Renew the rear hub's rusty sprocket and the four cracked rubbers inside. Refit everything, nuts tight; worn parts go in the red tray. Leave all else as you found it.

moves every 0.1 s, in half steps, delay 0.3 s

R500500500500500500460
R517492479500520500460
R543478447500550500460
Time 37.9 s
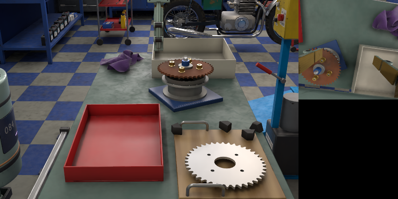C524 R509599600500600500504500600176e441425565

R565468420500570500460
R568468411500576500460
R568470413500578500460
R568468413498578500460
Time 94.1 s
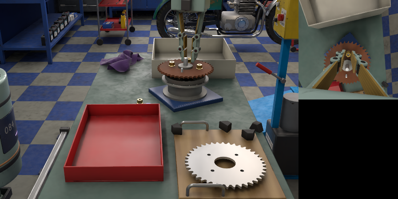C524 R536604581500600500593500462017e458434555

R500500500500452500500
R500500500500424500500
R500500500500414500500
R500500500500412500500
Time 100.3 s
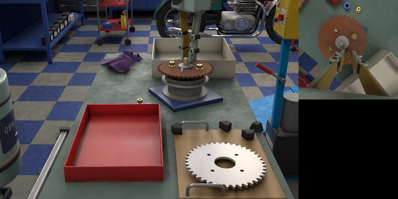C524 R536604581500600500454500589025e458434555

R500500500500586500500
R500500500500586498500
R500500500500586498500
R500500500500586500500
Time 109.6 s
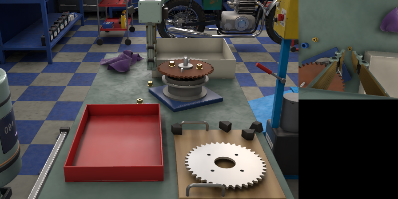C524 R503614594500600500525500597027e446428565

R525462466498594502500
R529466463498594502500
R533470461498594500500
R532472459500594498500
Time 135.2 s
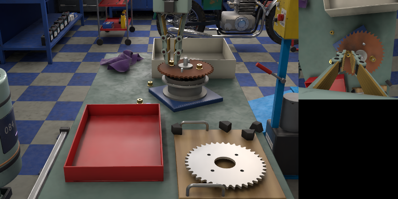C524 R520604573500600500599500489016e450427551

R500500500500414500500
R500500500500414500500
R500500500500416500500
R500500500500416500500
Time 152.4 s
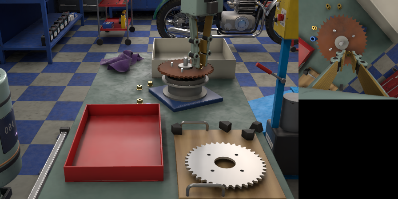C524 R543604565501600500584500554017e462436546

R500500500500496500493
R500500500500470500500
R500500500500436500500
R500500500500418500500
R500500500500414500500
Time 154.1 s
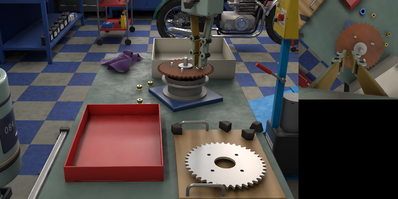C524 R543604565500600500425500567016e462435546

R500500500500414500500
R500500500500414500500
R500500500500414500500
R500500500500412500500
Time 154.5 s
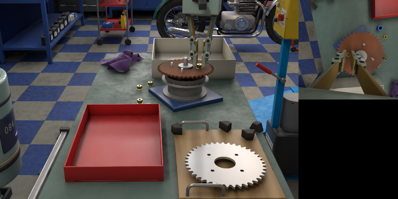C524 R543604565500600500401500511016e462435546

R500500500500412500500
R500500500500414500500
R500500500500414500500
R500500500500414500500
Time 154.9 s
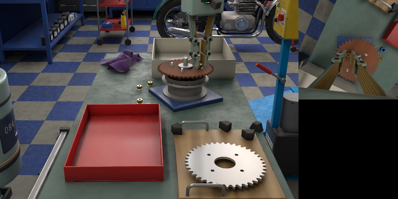C524 R543604565500600500413500451016e462436546

R500500500500412500500
R500500500500414500500
R500500500500418500510
R500500500500444500509
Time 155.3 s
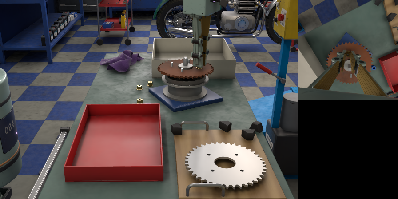C524 R543604565500600500458500409016e462436546

R500500500500476500500
hold
hold
hold
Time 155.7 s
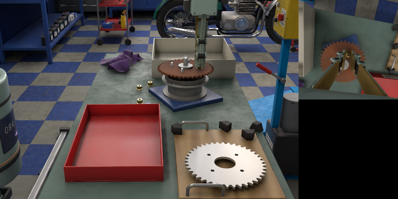C524 R543604565500600500504500400023e462436546

R500500500500534500500
R500500500500570500500
R500500500500588500500
R500500500500588500500
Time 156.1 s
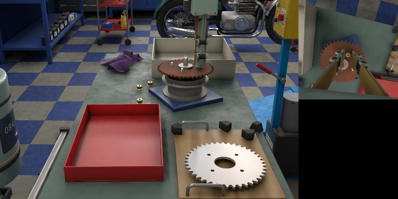C524 R543604565500600500503500400025e462436546

R500500500500588500500
R500500500500586500500
R500500500500586500500
R500500500500586500500
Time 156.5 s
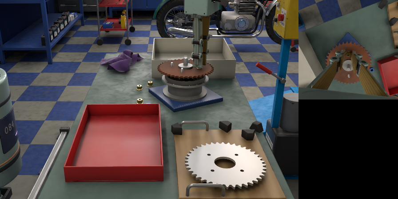C524 R543604565500600500439500421025e462436546

R500500500500588500500
R500500500500588500500
R500500500500586500500
R500502500500586500500
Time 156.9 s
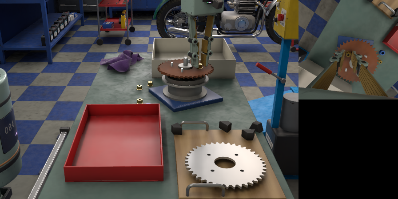C524 R543604565500600500407500464025e462435546

R500502500500586500500
R500500500500588500500
R500500500500588500500
R500500500500586500500
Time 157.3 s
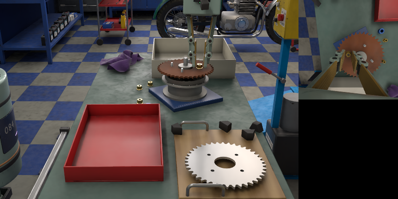C524 R543604565500600500403500525025e462435546

R500500500500586500500
R500500500500588500500
R500500500500588500500
R500500500500586500500
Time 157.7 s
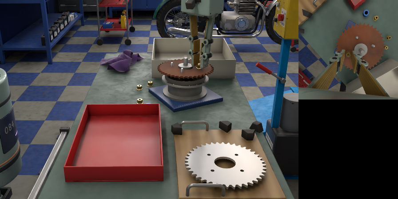C524 R543604565500600500436500577025e462436546

R500500500500586500500
R500500500500586500500
R500502500500586500500
R500500500500588500500
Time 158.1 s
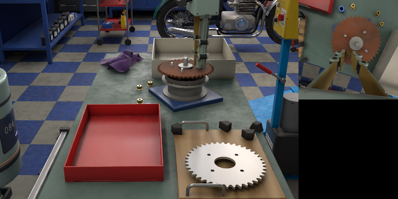C524 R543604565500600500501500600025e462436546

R500500500500588500500
R500500500500586500500
R500500500500586500500
R500500500500588500500
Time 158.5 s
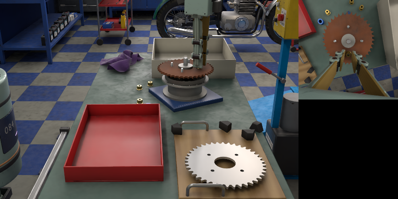C524 R543604565500600500553500585025e462436546

R500500500500588500500
R500500500500586500500
R500500500500586498500
R500500500500586498500
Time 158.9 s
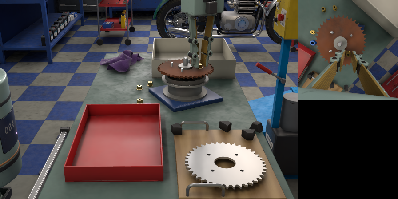C524 R543604565500600500595500531025e463436546

R498500500500588500500
R500500500502572500484
R500502500500540500500
R500500500
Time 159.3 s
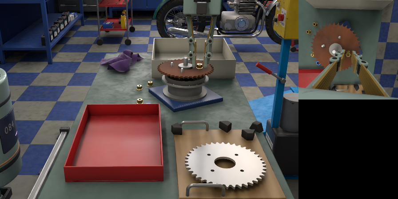C524 R543604565500600499597500478025e462436546

hold
hold
hold
R500500500502484500493
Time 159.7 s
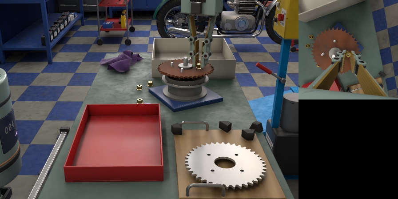C524 R543604565500600499588500453016e462436546

R500500500502450500500
R500500500500424500500
R500500502500414500500
R500500502500414500500
R500500500500412500500
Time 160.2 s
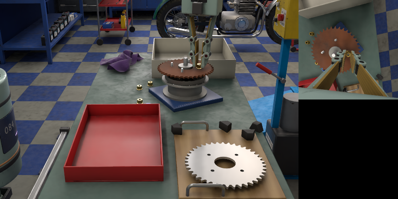C524 R543604565500600500595500467016e462436546

R500500500500412500500
R500500500500414500500
R500500500500414500500
R498500500500412500500
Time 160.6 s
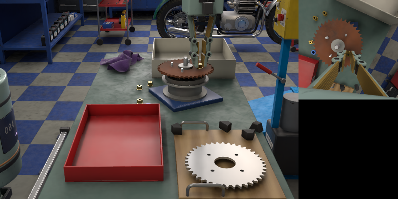C524 R543604565500600500596500528016e462436546

R498500500500412500500
R498500500500412500500
R498500500500414500500
R498500500500414500500
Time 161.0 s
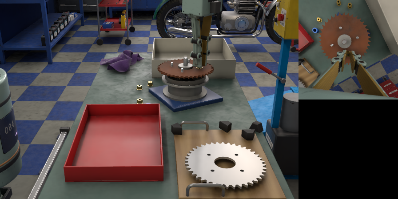C524 R544604565500600500562500579016e462436546

R498500500498412500500
R498500498498412500500
R498500498500414500500
R498500498500414500500
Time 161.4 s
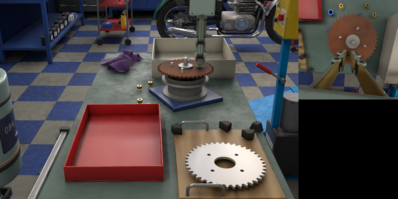C524 R544604565500600500504500600016e462436546

R500500500500412500500
R500500500498412500500
R500500500498414500500
R500500500500414500500
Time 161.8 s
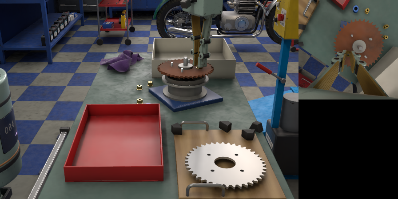C524 R543604565501600500439500579016e462435546

R500500500500412500500
R500500500500412500500
R500500500498414500500
R500500498500414500500
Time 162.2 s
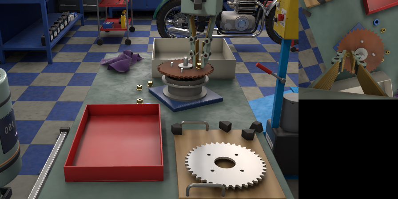C524 R543604565500600500407500536016e462436546

R500500500500412500500
R500500500500414500500
R500500500498414500500
R500500500500412500500
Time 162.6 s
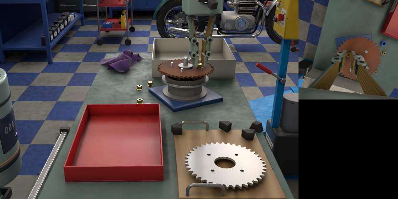C524 R543604565500600500406500467016e462436546

R502500500500412500500
R502500500500414500500
R502500500500414500500
R502500500500414500510
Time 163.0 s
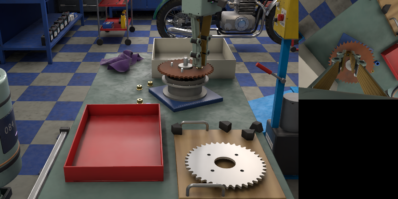C524 R543604565500600500437500423016e462436546

R502500500500440498509
R500500500500474498500
R498500500500496500500
R500500500
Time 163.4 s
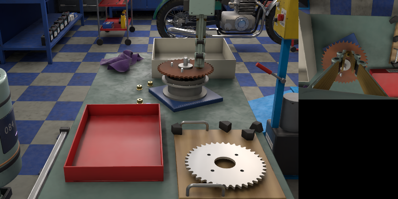C524 R543604565500600500493500400016e463436546

hold
hold
R500500500500534500500
R500500500500570500500
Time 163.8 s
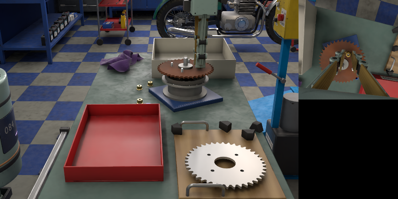C524 R543604565500600500505500400025e462436546

R500500500500588500500
R500500500500588500500
R500500500500588500500
R500500500500586500500
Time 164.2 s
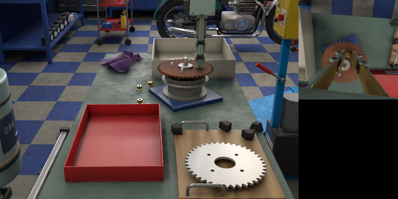C524 R543604565500600500474500404025e462436546

R500500500500586500500
R500500500500586500500
R500500500500588500500
R500500500500588500500
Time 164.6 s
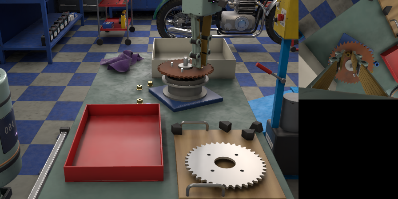C524 R543604565500600500422500437025e462436546

R500500500500586500500
R500500500500586500500
R500500500500588500500
R500500500500588500500
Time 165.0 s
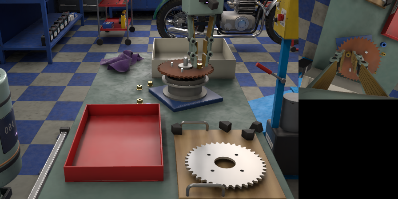C524 R543604565500600500400500494025e462436546

R500500500500586500500
R500500500500586500500
R500500500500586500500
R500500500500588500500
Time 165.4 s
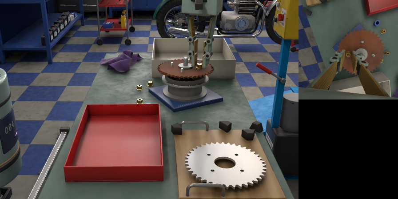C524 R543604565500600500412500547025e462436546

R500500500500588500500
R500500500500586500500
R500500500500586500500
R500502500500586500500
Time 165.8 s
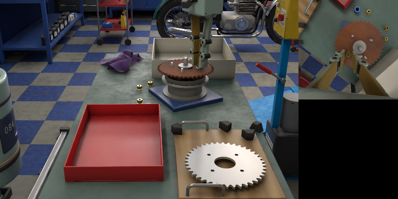C524 R543604565500600500463500593025e462436546

R500502500500588500500
R500500500500588500500
R500500500500586500500
R500500500500586500500
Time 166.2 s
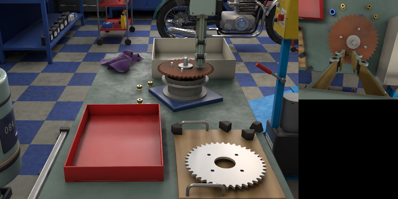C524 R543604565500600500524500597025e462436546

R500500500500586500500
R500500500500588500500
R500500500500588500500
R500500500500588500500
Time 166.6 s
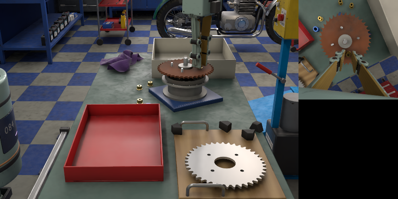C524 R543604565500600500571500571025e462436546

R500500500500586500500
R500500500500586500500
R500502500500586500500
R500500500500572500484
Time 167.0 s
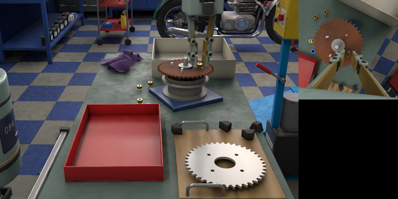C524 R543604565500600500600500508025e463436546

R500500500500538498500
R500500500500512500500
R498500500500500500500
R500500500
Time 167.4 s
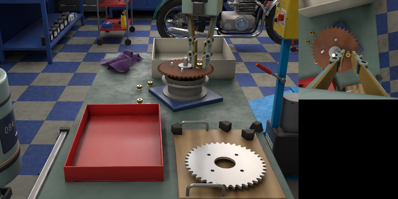C524 R543604565500600500589500455025e463436546

hold
R500500500500484500493
R500500500500452500500
R500500500500424500500
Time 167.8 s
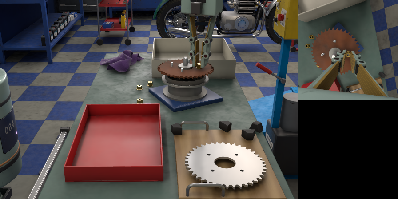C524 R543604565500600500589500454016e463436546

R500500500500414500500
R500500500500412500500
R500500500500414500500
R500498500500412500500
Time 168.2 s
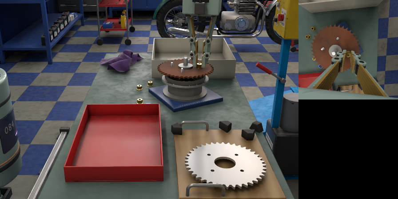C524 R543604565500600500598500482016e463436546

R500498500500412500500
R500498500500412500500
R500498500500414500500
R500498500500414500500
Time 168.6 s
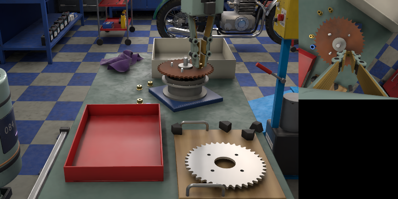C524 R543604565500600500590500543016e462436546

R500498500500412500500
R500498500500412500500
R500498500500412500500
R500498500498414500500
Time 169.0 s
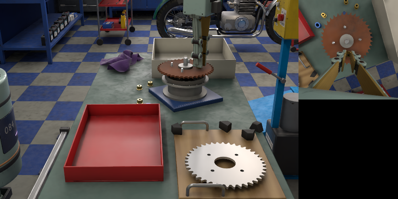C524 R543604565500600500542500591016e462436546

R500498500500412500500
R500498500500412500500
R500498500500412500500
R500498500500414500500
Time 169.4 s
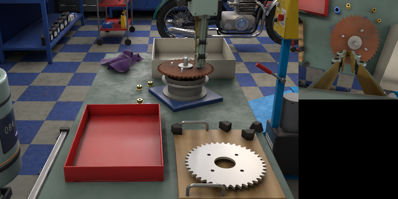C524 R543604565500600500481500598016e462436546

R500498500500414500500
R500498500500414500500
R500498500500412498500
R500498500500412500500
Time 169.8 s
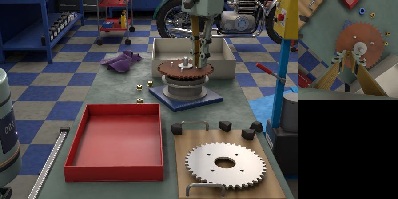C524 R543604565500600500427500568016e463436546

R500498500500412500500
R500500500500414500500
R500498500500414498500
R500498500500412500500
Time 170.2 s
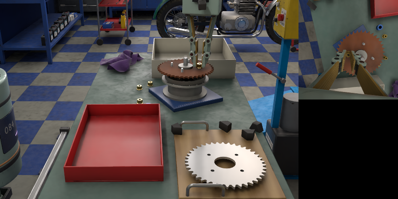C524 R543604565500600500401500512016e463436546

R500498500500412500500
R500498500500414500500
R500500500500414500500
R500498500500438500500
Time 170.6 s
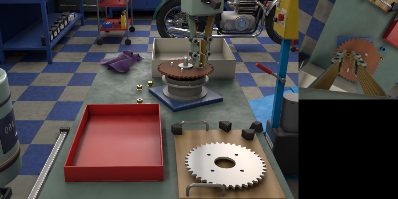C524 R543604565500600500412500452016e462436546

R500492500500472500500
hold
hold
R500500500500500500500
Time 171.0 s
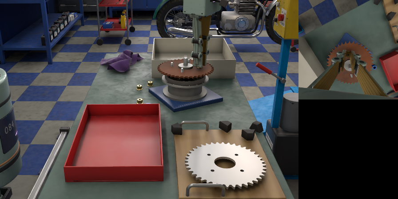C524 R543604565500600500445500416016e462436546

hold
hold
hold
R500474500
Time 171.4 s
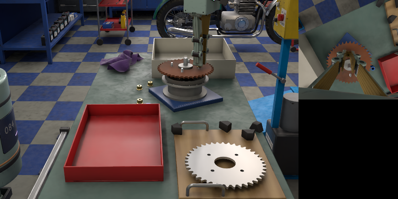C524 R543603565500600500447500415016e462435546

R494450501500504500500
R476442504500524500500
R456460506500548500500
R441482509500568502500
